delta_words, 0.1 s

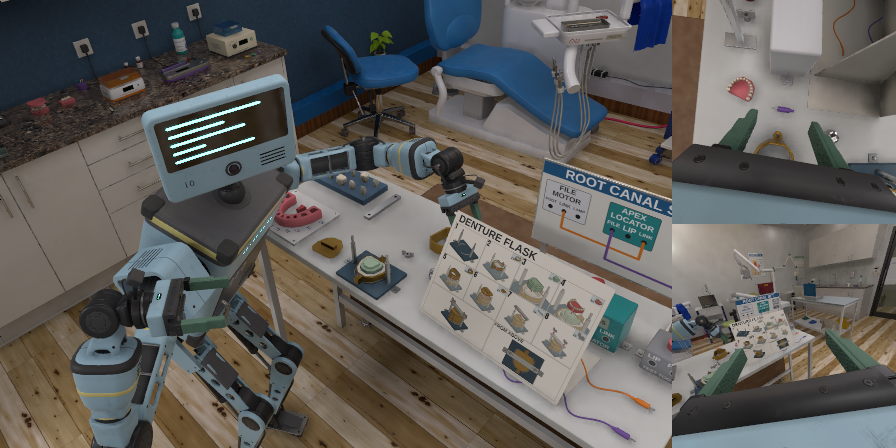R -278 695 704, 99 7 12, 13 -13 -98, 110. L 294 1001 1241, 27 88 -40, -82 -1 -57, 71. Base. Camera 1969, -6 61 79, 100 9 0

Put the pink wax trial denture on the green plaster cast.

R right 0 L right 51 down 5 away 6 tipnear 4 cw 2 tipright 3 B500500500
